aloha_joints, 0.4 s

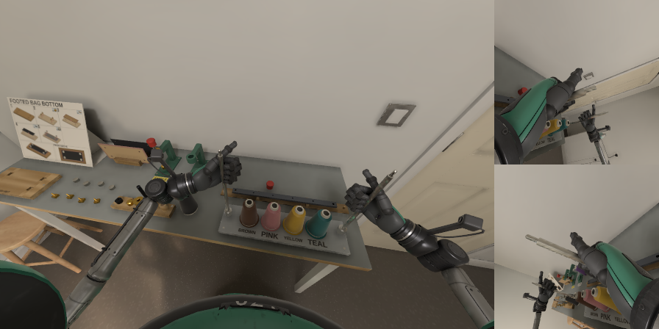R joints -31 32 18 112 137 -51 1, 357 -236 233, 9 98 20, 99 -7 -9, 0, tips 65 96 79, 22 47 69, 5 47 65, -12 45 61, -29 44 55. L joints -5 27 -10 117 108 -47 28, 380 34 281, -24 -95 18, -95 26 14, 0, tips 64 -96 79, 22 -46 67, 5 -47 65, -12 -45 60, -29 -43 55. Torso joints 384. Base. Head 4 44. Camera 90 6 595, 71 5 -71, 7 -100 0
[-0.091, 0.469, -0.178, 2.042, 1.883, -0.819, 0.489, 0.00, 0.064, -0.096, 0.079, 0.022, -0.046, 0.067, 0.005, -0.047, 0.065, -0.012, -0.045, 0.060, -0.029, -0.043, 0.055, -0.538, 0.556, 0.314, 1.952, 2.388, -0.897, 0.023, 0.00, 0.065, 0.096, 0.079, 0.022, 0.047, 0.069, 0.005, 0.047, 0.065, -0.012, 0.045, 0.061, -0.029, 0.044, 0.055, 0.384, 0.000, 0.000, 0.000, 0.069, 0.768]

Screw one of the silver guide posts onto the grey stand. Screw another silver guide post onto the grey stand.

[-0.094, 0.469, -0.179, 2.042, 1.880, -0.819, 0.486, 0.00, 0.064, -0.096, 0.079, 0.023, -0.047, 0.065, 0.005, -0.048, 0.063, -0.012, -0.046, 0.059, -0.029, -0.044, 0.054, -0.535, 0.556, 0.313, 1.948, 2.384, -0.898, 0.025, 0.00, 0.064, 0.096, 0.079, 0.023, 0.048, 0.066, 0.005, 0.049, 0.063, -0.012, 0.046, 0.059, -0.029, 0.044, 0.055, 0.384, 0.000, 0.000, 0.000, 0.069, 0.767]
